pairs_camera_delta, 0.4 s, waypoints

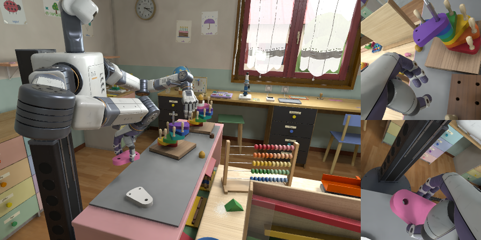R -206 134 836, -1 95 32, -78 -21 59, 51, tips 15 12 124, 24 77 125, 6 80 125, -10 40 59, -21 39 54. L 35 -29 1258, -1 95 32, -22 -31 93, 21, tips 16 -29 124, 24 -65 125, 6 -65 125, -10 -40 66, -21 -39 60. Base. Camera 1322, 1 -95 -32

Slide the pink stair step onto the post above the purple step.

R: position x=+64 y=-87 z=+81 rotation rx=+0.4 ry=+3.6 rz=+0.6 grip=-15 thumb thumb_x=+1 thumb_y=+21 thumb_z=-3 index index_x=-1 index_y=-11 index_z=-2 middle middle_x=+0 middle_y=-10 middle_z=-2 ring ring_x=-1 ring_y=+2 ring_z=-2 little little_x=+0 little_y=+1 little_z=-2 | L: position x=-12 y=+12 z=+59 rotation rx=+0.2 ry=+0.0 rz=+0.0 grip=+1 thumb thumb_x=+0 thumb_y=+0 thumb_z=+0 index index_x=+0 index_y=+0 index_z=+0 middle middle_x=+0 middle_y=+0 middle_z=+0 ring ring_x=+0 ring_y=+0 ring_z=-1 little little_x=+0 little_y=+0 little_z=-1 | base forward=+0 left=+0 turn_left=+0.0
